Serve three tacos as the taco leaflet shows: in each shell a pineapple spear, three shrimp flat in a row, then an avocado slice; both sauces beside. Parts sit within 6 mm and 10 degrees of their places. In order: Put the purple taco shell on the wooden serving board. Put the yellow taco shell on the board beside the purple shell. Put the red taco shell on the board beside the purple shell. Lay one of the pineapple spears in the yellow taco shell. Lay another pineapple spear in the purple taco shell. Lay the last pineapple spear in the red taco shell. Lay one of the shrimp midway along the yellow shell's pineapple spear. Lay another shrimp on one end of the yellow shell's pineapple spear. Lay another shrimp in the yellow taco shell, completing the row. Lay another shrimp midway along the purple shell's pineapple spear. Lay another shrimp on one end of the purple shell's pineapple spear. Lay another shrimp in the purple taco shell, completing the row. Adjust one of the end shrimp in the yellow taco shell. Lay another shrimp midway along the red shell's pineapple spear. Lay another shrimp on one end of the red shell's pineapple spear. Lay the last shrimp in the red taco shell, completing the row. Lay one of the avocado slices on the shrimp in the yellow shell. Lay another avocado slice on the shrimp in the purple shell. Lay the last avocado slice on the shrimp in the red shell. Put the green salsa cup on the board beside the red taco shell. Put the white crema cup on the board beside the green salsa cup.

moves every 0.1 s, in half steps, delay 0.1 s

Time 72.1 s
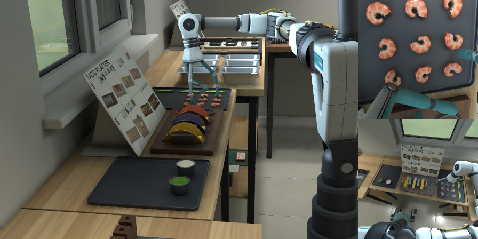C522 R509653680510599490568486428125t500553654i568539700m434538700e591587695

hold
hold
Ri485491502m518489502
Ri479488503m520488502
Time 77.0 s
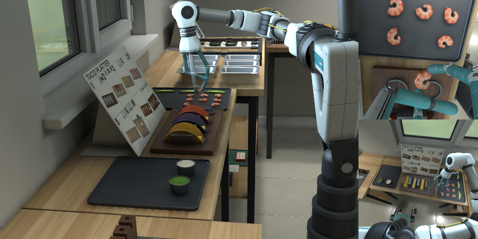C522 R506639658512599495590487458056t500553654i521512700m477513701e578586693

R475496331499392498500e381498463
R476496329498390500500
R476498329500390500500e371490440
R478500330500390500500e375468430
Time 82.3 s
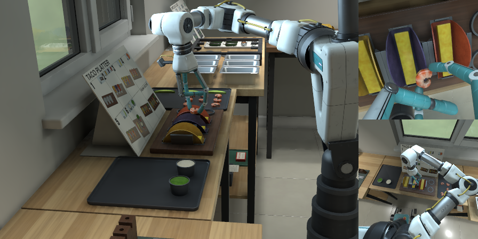C522 R503639613513599507587485548058t500553654i525512702m479514702e549576681

R550502648500614498500
R552510649502614499500
R552522649501614496500
R552530649501614496500
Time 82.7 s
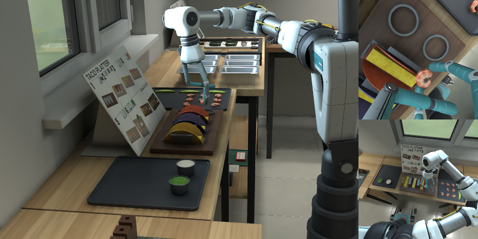C522 R512641639515599497597484482058t500553654i525512702m480514702e576582693

R552538649500614498500
R551542646500610498500
R548542631500598498500
R539538608502582500500e595518498
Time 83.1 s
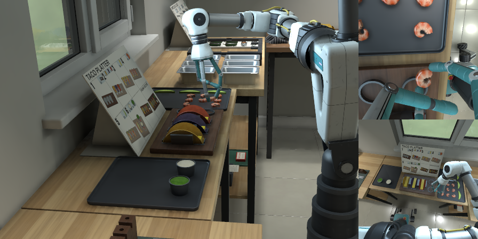C522 R521648664511598486564482425058t500553654i525512702m480514702e601586696

R528530573502558500500e564516497
R517520541502534500500
R508510518
R503502505502506500500
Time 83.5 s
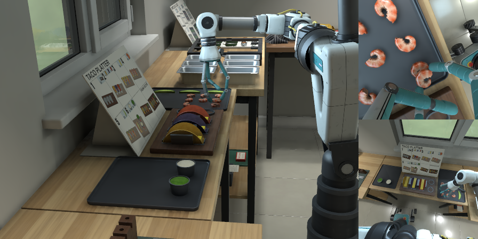C522 R525653677506598484536482408058t500553654i525512702m480514702e609588695

hold
hold
hold
Ri493500497m501496497
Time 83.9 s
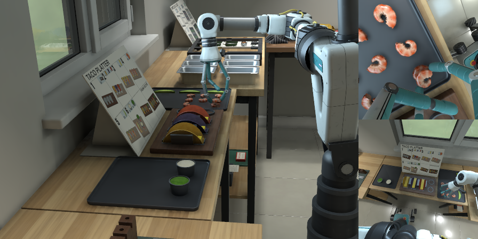C522 R525654677506599484534483408058t500553654i525512702m480514702e610588695

Ri492502496m499495496
Ri491503496m498495497
Ri490501496m504497497
Ri492498498m509500498
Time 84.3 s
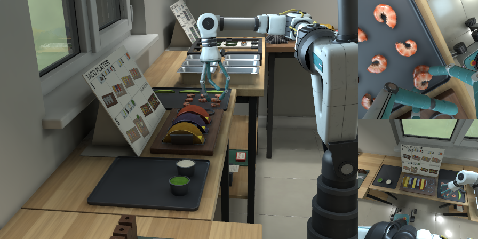C522 R525654677506599484534483408056t500553654i519516698m475508699e610588695

Ri495494500m515503499
hold
hold
hold
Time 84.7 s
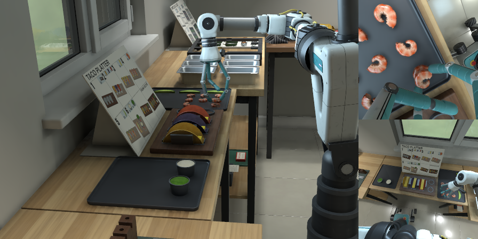C522 R525654677506599484534483408055t500553654i524512700m480512700e610588695

hold
R500492492500494500500i498500500m500499500
R496484481500486500500
R487472454500466500500
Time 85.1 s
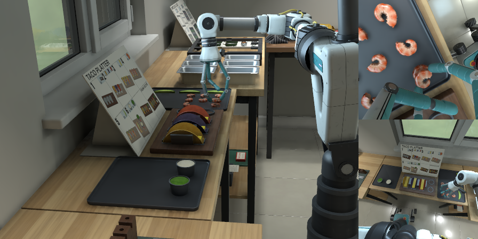C522 R525653676506599484537483409056t500553654i524512700m479511700e609588695

R478464423500444500500m502501500
R465456389500418500500
R459452366502400500500i498500500e383476498
R454450353502390500500e365466490
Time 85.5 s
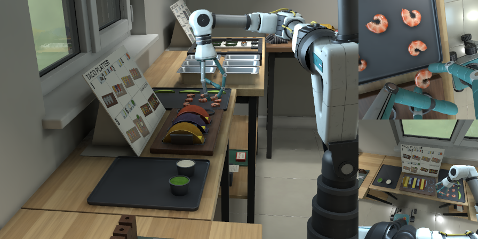C522 R520646660512599489572483432057t500553654i524512700m479512700e595586696

R453452346500386500500e355460479
R455464345500384500500e350464465
R455474345500382502500e351466453
R457484345500384502500e354470442
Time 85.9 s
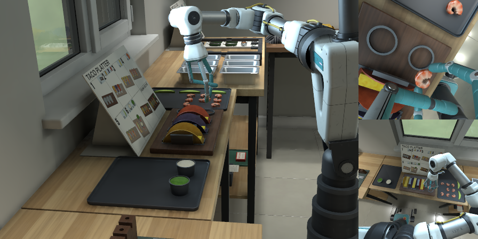C522 R511640635516599500599484495057t500553654i524512700m479512700e568579690

R459492346500384502500e357474430
R459498346498384501500e363476419
R457500345498384501500
R459498346498384501500
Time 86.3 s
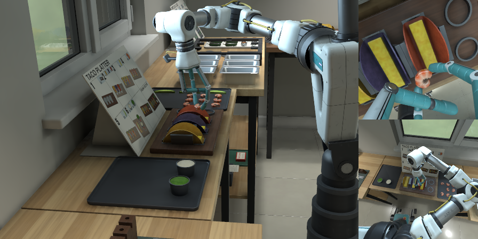C522 R503639609512599510579484560057t500553654i524512700m479512700e542574676

R462498351498386501500
R467498366498398501500
R472498388498414501500
R482498423498442501500
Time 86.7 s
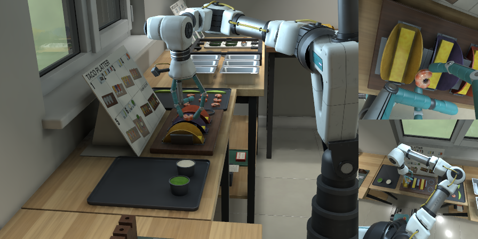C522 R496639586505599514528485595057t500553654i524512700m479512700e523572658

R489498454498466501500
R496498481498484501500
hold
hold
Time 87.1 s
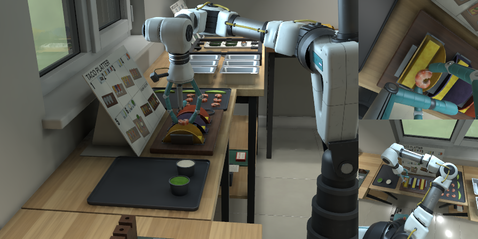C522 R494639580502599514513486598057t500553654i524512700m479512700e520572654

hold
R501508496502500500500
R499520496e497502495
R499534496502498500500
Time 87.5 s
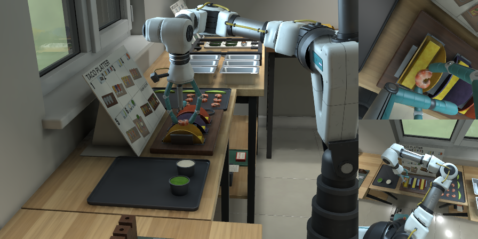C522 R493641580502599514513486598057t500553654i524512700m479512700e520573654

R501542496
R503542497
R502536499
R500524498
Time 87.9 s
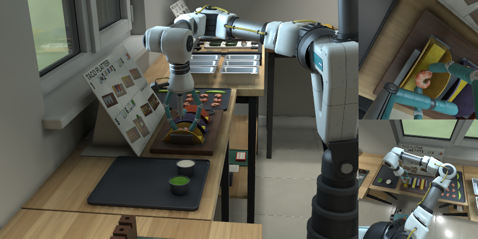C522 R493648580502599515512485598057t500553654i524512700m479512700e520575654

R500514498
hold
R502502499
hold
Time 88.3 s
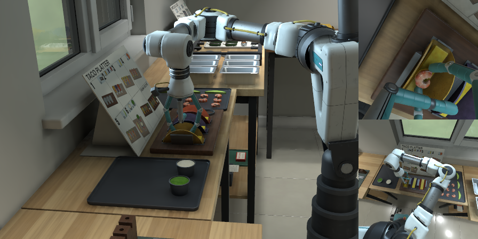C522 R493650580501599514512486598057t500553654i524512700m479512700e520577654

hold
hold
Ri504502500m497502500
hold
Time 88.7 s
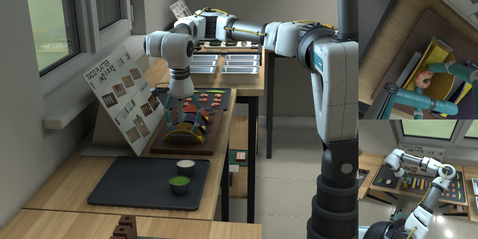C522 R493650580501599514512486598058t500553654i525513700m478512700e520577654

Rm497502500
Ri502502500m497502500
hold
Ri501502499m498501499
Ri500501499
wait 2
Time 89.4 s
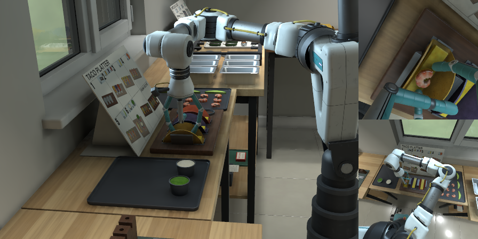C522 R493650580501599514512486598065t500553654i529516700m473515699e520577654

R503478497
R503456497
R503440497
R502438499
R503456505502506500500
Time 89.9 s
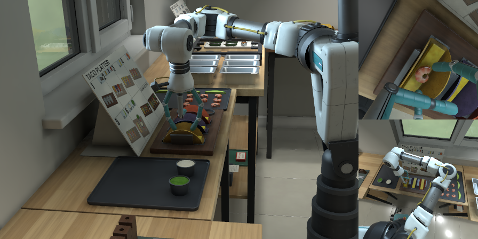C522 R493644580501599514512486598065t500553654i529516700m473515699e520573654

R507476514500514498500
R515492541500534498500
R522496571500556500500
R532498605502582500500
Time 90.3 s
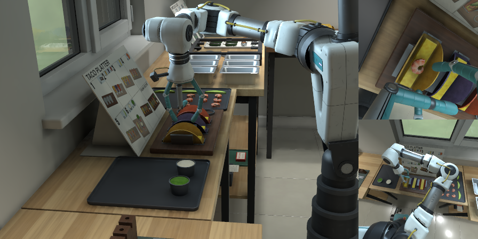C522 R495640584504599514524485596065t500553654i529516700m473515699e524572659

R540498629502600500500e596512604
R545498643502612499500e617512611
R548496648500616498500
R548496648500616498500
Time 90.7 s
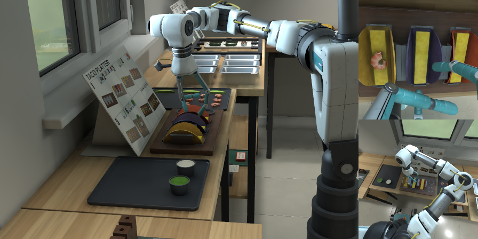C522 R502640607511599510574485565065t500553654i529516700m473515699e543575677

R548498650502616499500
R548504650502616499500
R548510650500618498500
R550520650500618498500
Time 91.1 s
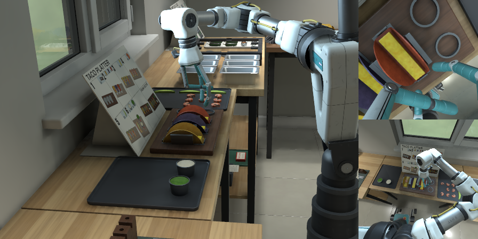C522 R510640632516599500599484502065t500553654i529516700m473515699e569580691

R552528651500616498500
R552538649500616498500
R551540644500612498500
R546542631502602499500
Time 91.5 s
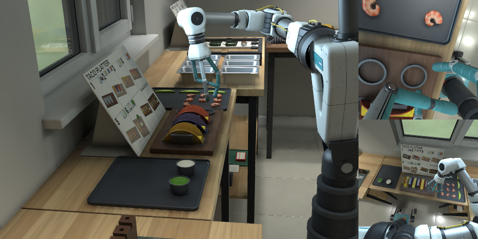C522 R519646658513599489576483437065t500553654i529516700m473515699e596585696

R539538608502586500500e595518500
R527530575502560500500e562514499
R517520541502534500500e535510498
R508510518502516500500e515504499
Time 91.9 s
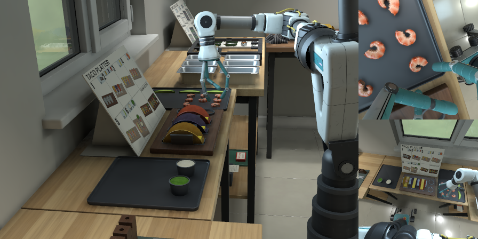C522 R525652676507598484538483409065t500553654i529516700m473515699e609588695

Re506502501
hold
hold
hold
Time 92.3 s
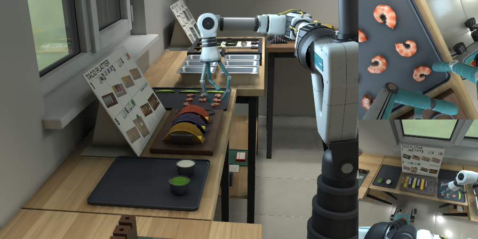C522 R525653677506599484534483407065t500553654i529516700m473515699e610588695

Ri498499500
hold
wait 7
R502506499500496500500
R502516499498494500500
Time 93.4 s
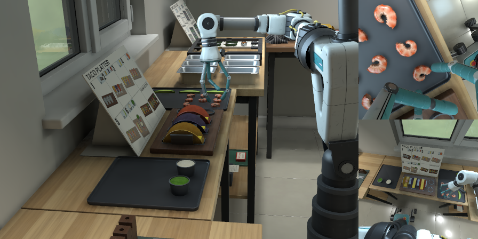C522 R525654677506599484535483408064t500553654i527515700m473515699e610588695

R502522499498494500500
R502524499
R502520499
R502512499
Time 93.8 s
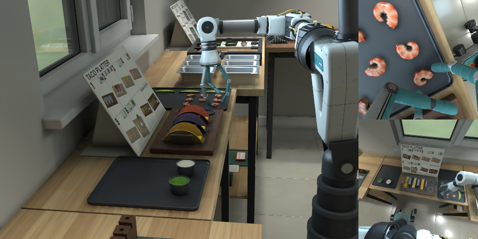C522 R525658677507598484537482409064t500553654i527515700m473515699e609588695

R500504498
hold
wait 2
Ri497499501m502499501
hold
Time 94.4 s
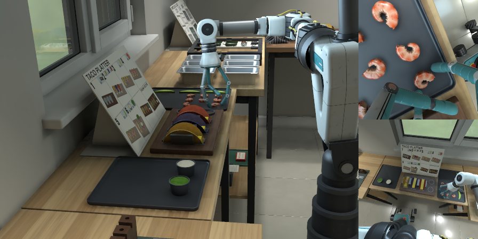C522 R525659678507598484537482409063t500553654i526515700m474515700e609588695

Ri497498500m503498500
Ri496497500m504498500
Ri496497500m504498500
Ri496498500m504498500
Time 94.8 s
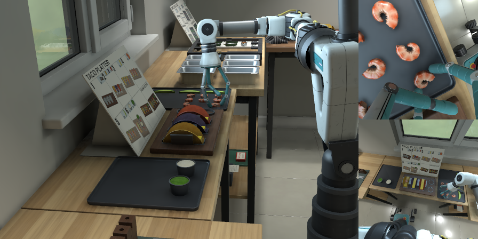C522 R525659677507598484537482409056t500553654i522512700m478513700e609588695

Ri495498499m504498500
Ri494498499m505497499
Rm505497499
Ri494498499m506498499
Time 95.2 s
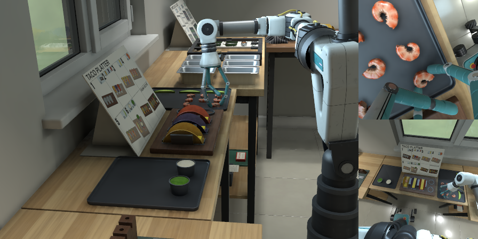C522 R525659677507598484537482409054t500553654i520511700m478511700e609588695

Ri494499499
Ri493500499m507500499
hold
hold
R503478497
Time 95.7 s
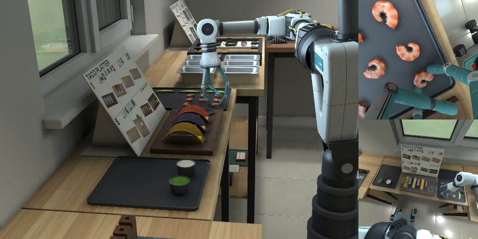C522 R525659678507598484537482409054t500553654i520511701m479511700e609588695

R500456492
R493424478
R484408457
R467410424500498500500
